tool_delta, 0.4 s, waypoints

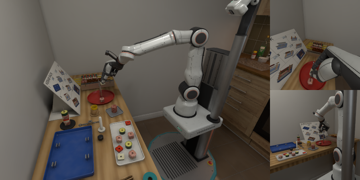R -227 446 951, -49 85 -18, -33 1 94, 0, tips 21 52 177, 23 79 179, 9 63 95, -14 59 84, -30 57 77. Base. Camera 1481, 0 48 87, 100 0 0

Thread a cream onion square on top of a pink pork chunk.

R506502525500500500500t501508498i501493498m500500500r500500500l501500500 B500500500
